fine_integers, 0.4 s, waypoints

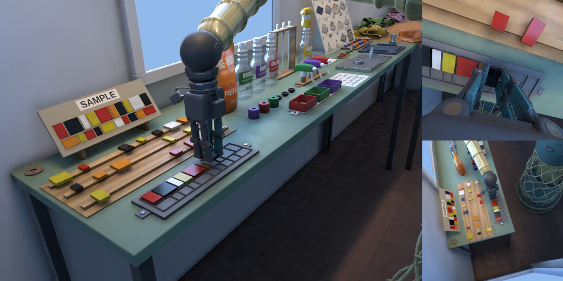R 678 -151 43, 0 0 -100, -60 -80 0, 25. Camera 607 585 414, 8 -90 -43, -100 -5 -7
67753,-15071,4265,29803,-9915,19,2459

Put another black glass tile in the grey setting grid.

67709,-15036,3732,29808,-9913,27,2077
